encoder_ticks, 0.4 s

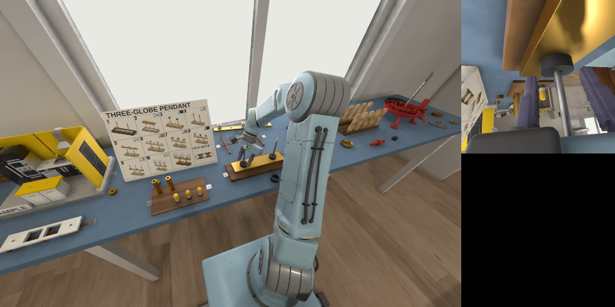R joints 32 30 23 106 -9 80 19, 474 -40 927, -26 46 -85, -87 -50 0, 43. Torso joints 437. Base. Camera 18 158 1429, 69 -23 -69, -32 -95 0
2416,2386,2307,3258,1948,2963,2266,43,437,0,0,2048

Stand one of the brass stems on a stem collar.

2408,2295,2332,3252,1919,3069,2237,43,437,0,0,2048
